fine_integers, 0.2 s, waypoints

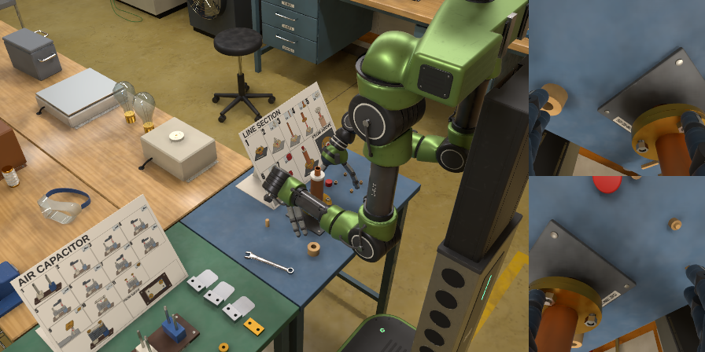R 402 -86 953, -23 21 -95, -65 -76 -1, 126, tips 0 -80 143, 12 74 146, -12 74 147. L 405 99 952, -23 -20 -95, 65 -76 0, 126, tips 0 73 146, 12 -74 147, -12 -74 146. Base. Camera -354 1051 2200, 52 -54 -66, -74 -67 -4
40212,-8632,95286,-28113,10314,4438,12610,0,-7973,14312,1151,7437,14623,-1152,7426,14658,40468,9938,95206,28131,10385,-4407,12610,0,7350,14644,1151,-7365,14659,-1151,-7403,14632,0,0,0

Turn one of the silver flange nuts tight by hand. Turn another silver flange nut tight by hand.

39504,-9383,95225,-28191,10337,4513,12545,0,-6773,14812,1152,7429,14630,-1151,7430,14613,40052,8906,95137,28211,10226,-4476,12610,0,7598,14524,1151,-7309,14636,-1151,-7395,14639,-15,-11,1
